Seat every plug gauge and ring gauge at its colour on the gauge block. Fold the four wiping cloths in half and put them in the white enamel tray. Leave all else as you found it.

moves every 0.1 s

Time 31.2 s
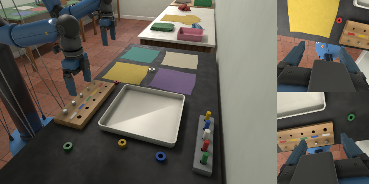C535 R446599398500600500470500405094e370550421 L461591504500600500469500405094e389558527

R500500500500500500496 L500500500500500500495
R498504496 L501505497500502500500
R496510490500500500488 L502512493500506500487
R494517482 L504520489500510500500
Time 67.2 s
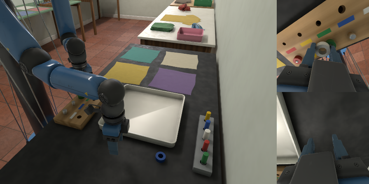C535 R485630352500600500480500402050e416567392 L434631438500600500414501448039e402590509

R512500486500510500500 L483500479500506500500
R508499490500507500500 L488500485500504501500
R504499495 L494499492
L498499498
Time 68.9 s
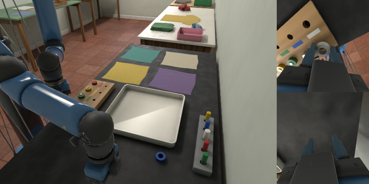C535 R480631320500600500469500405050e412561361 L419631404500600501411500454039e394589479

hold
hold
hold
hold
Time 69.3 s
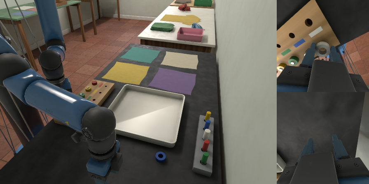C535 R481630322499600499469499405050e413561362 L420631406499600500411499454039e394589479

hold
hold
hold
hold
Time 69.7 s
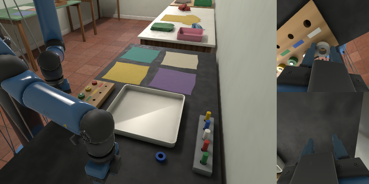C535 R480631321500600500469500405050e412561361 L420631405500600500411500454039e394589479

L501501502
L501502501
L500504500
L500506500500501499500
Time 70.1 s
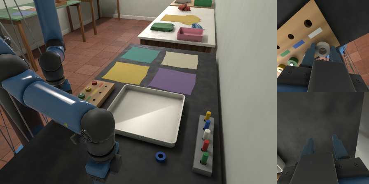C535 R480631321500600500469500405050e412561362 L420632405500600500411500454039e394589479

L500506500
L500506501
L500506501
L500506501
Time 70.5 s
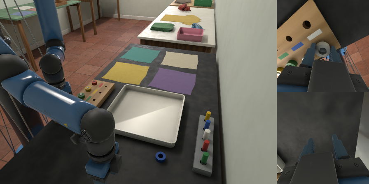C535 R480630321500600500469500405050e412561362 L420636405500600500411500455039e394589480

L500505501
L500505501
L500504501
L500502501
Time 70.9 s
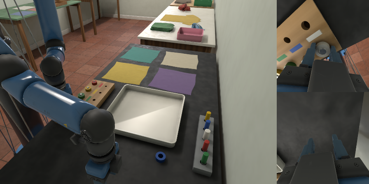C535 R480631321500600500469500405050e412561362 L420638405500600500411500455039e393589480

L500501501
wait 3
L500500501500500500513
hold
hold
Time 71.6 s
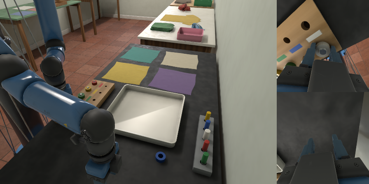C535 R480631321500600500469500405050e412561362 L420638405500600500411500454039e393589480

hold
hold
hold
hold
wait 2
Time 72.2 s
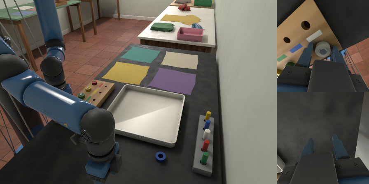C535 R480631321500600500469500405050e412561362 L420638406500600500411500454052e393589480

L499489500
R500500502500500499500 L501479501500499500500
R500500503499500498500 L508477506499497499500
R501499503499500498500 L515480513498495498500
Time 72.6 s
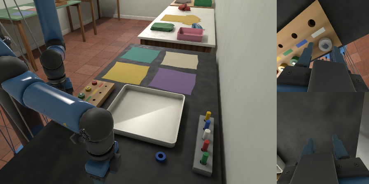C535 R480631322501600499469499405050e411562362 L423630407501600499412501452052e394589480

R501499503 L524487521496493497500
R501500504500500498500 L531494527495491497500
R501500504499500498500 L533497530496490496500
R501499503499500498500 L533497530496490496500
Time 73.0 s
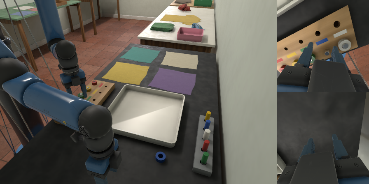C535 R481630323504600498469499405050e410564364 L436627419507599492420501440052e393591489

R500499503500500498500 L533497530495490496500
R500500503500500498500 L533498529495490496500
R500500503499500498500 L533498529496490495500
R501500503499500498500 L533497529496489495500
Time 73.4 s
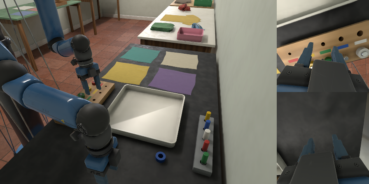C535 R481630325507600497469500405050e408567366 L450626432514598487430500428052e390592496

R501500503499500498500 L533495529496489496500
R501499503499500498500 L533493528496490496506
R501500503500500498500 L532487526496490494500
R501500503500500498500 L532482525497491494512
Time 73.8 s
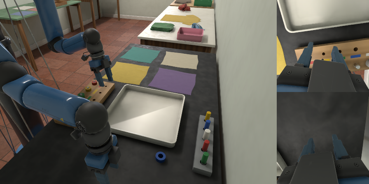C535 R482630326510599497469500405050e406569367 L465622445523596483442500418055e389592498

R500500503499500498500 L532478523498491494500
R500500503499500498500 L531476522498490494508
R501499503 L531476523498490494500
R501500503500500498500 L531476523498491494505
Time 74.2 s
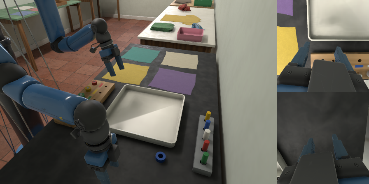C535 R482630327513599496469500405050e405570368 L479611455534593484455501411075e393591496

R501500503499499498500 L531476523498491493500
R500500503499499498500 L532476523498491493506
R501499503500500498500 L531476524498490494500
R501499503500500498500 L531476524498490494506
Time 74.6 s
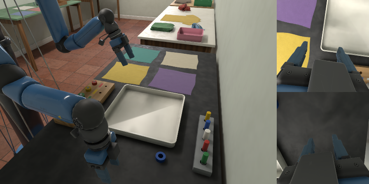C535 R482630328516599495469500405050e403572370 L493601466545588486468501405087e400591495

R501500504499500498500 L531476523498491494500
R500500504499500498500 L530476523498491494505
R501499503 L528478521498491495500
R501500502500500498500 L525480519498492495500
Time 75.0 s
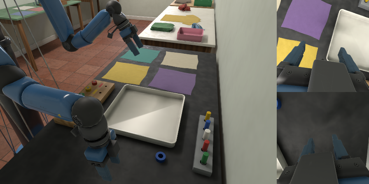C535 R483630330519598494470500405050e401574371 L506591476553584490481500402092e410588494

R500500501 L519484515499494496500
R499500501 L513489511500496497500
L507494505500498498500
hold
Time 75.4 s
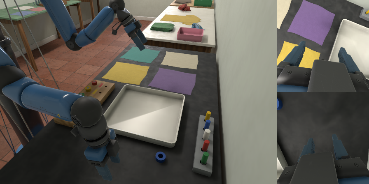C535 R483630330520598494470500405050e401574371 L511587479557582492486500401092e415587495

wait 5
R499499500
hold
hold
hold
B502501500
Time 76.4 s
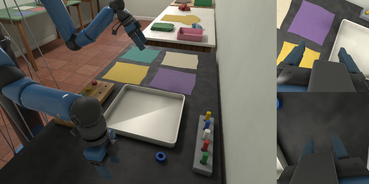C535 R482630330520598494470500405050e400574371 L511587479557582492486500401092e415587494

B506506500
R501500500 B512513499
R502500501499500500500 L502502501 B519520499
B524525500
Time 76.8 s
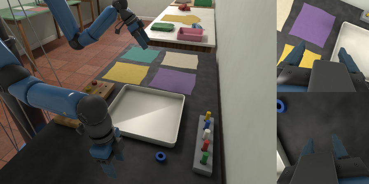C535 R488630333520598494469500405050e407575375 L516586482557582492486500401092e421587498

B528529500
B530532499
B530532499
B529531499
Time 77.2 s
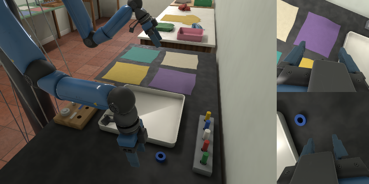C535 R505630342520598493469500405050e423575384 L534587491557582492486500401092e438587507

B527528499
B524525499
B519520500
B513514500
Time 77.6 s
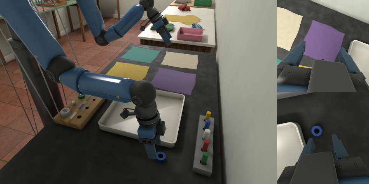C535 R519630349520598493469499405050e436575391 L548587498557582492486500401092e451587514

B507507500
hold
hold
hold
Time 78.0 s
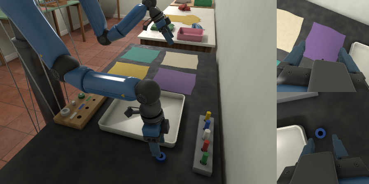C535 R521630350520598493469500405050e439575392 L549587499557582492486500401092e454587515

hold
hold
hold
hold
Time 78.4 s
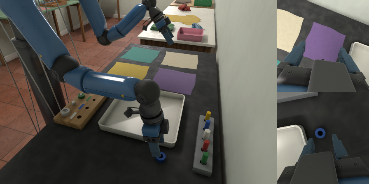C535 R521630350520598493469500405050e439575392 L550587499557582492486500401092e453587515

hold
R499500500
R501504501
R503508502
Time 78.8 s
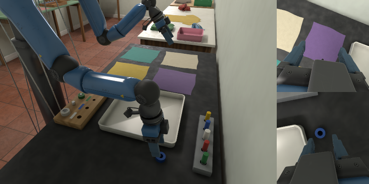C535 R521630350520598493469500405050e439575392 L549587499557582492486500401092e453587515

R504512503
R505515503
R504517502
R504517502
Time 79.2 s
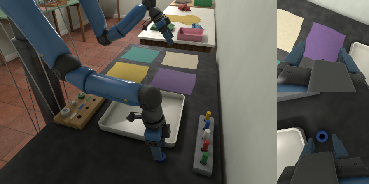C535 R523638351520598493469500405050e440573392 L550587499557582492486500401092e453587515

R503518501
R502517500
R501513500
R500508500
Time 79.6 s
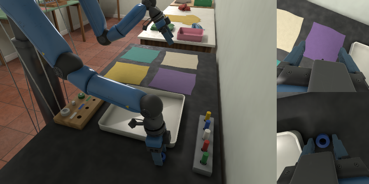C535 R524645352520598493469500405050e442572391 L550587499557582492486500401092e453587515

R500503500
R500500500
hold
R500500500501500500500
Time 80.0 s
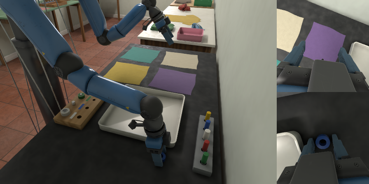C535 R524646352520598493469500405050e443572391 L549587499557582492486500401092e453587515

hold
hold
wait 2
R500499501
hold
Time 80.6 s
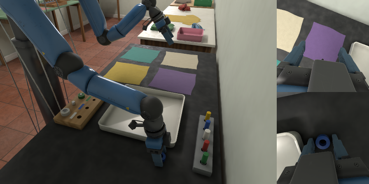C535 R524646352520598494469500405050e443571391 L550587499557582492486500401092e453587515

hold
hold
R500500500500500500493
hold
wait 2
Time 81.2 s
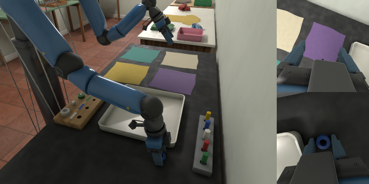C535 R524646352520598494469500405043e443571391 L550587499557582492486500401092e453587515

R500499500500500500493
hold
R500500500500500500493
R500500500
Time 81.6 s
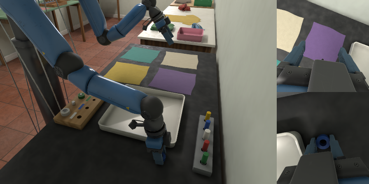C535 R524646352520598494469500405037e443571391 L549587499557582492486500401092e453587515

R500500500500500500493
R500500500500500500504
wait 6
R500490500
R500479500
R499469501
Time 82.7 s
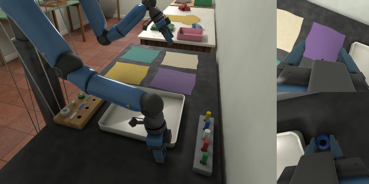C535 R524641352520598494469500405037e442572392 L550587499557582492486500401092e453587515

R496466503
R487474509
R477485516
R470495521
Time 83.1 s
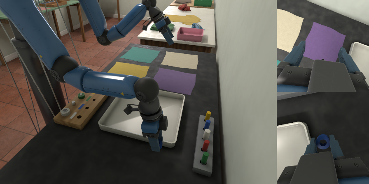C535 R519630356520598494469500405037e436577395 L550587499557582492486500401092e454587515

R467499523
R466501524
R465501525
R465501525
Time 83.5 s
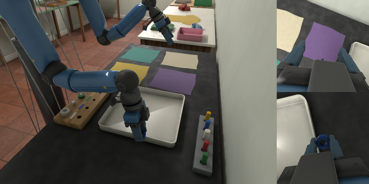C535 R504630366520598494469500405037e421586404 L550587499557582492486500401092e454587515

R466501524
R466501524500499500500
R466501524
R466501524
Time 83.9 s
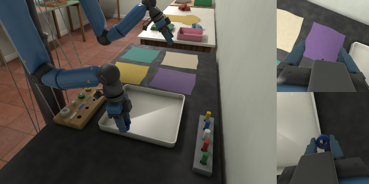C535 R489630377520598494470500405037e405590412 L550587499557582492486500401092e454587515

R466501524
R466500524
R466500524
R466501524
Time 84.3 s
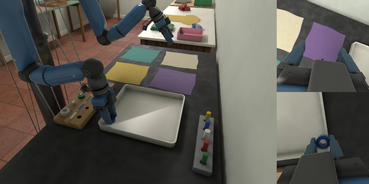C535 R474630387520598494470500405037e389592419 L550587499557582492486500401092e453587515

R466501524
R467500524
R466500524
R466500524
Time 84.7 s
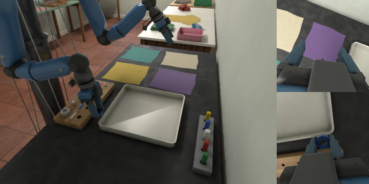C535 R458631398520598494470500405037e371589423 L550587499557582492486500401092e453587515

R466501524
R466501524
R466500524500500500500
R466500524
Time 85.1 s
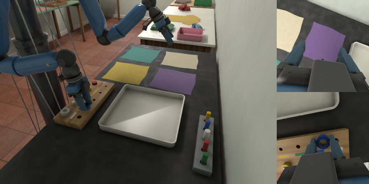C535 R443631408520598493470500405037e353583422 L550587499557582492486500401092e454587515

R467501524
R470501522
R473500519
R479500514
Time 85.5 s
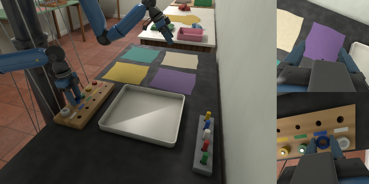C535 R430631418520598493470500405037e339574408 L549587499557582492486500401092e453587515

R485500510
R492500506
hold
hold
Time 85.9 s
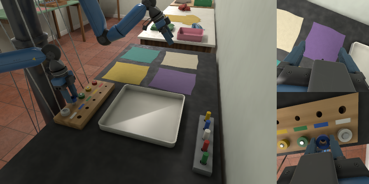C535 R426631421520598494470500405037e338572399 L550587499557582492486500401092e453587515

hold
hold
R499501500
R499503500
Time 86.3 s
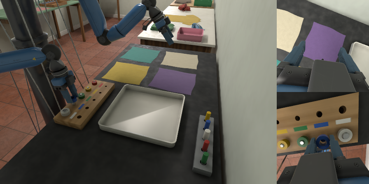C535 R425632421520598494470500405037e338572399 L549587499557582492486500401092e453587515

R500504500
R500505501
R500506501
R500507500
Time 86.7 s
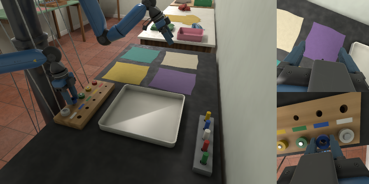C535 R425634421520598494470500405037e338572399 L550587499557582492486500401092e453587515

R500506500
R500506500
R500506500
R500505500
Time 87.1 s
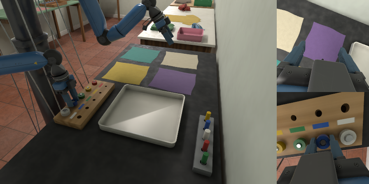C535 R425637421520598494470500405037e338572399 L549587499557582492486500401092e453587515

R500503500
R500502500
hold
hold
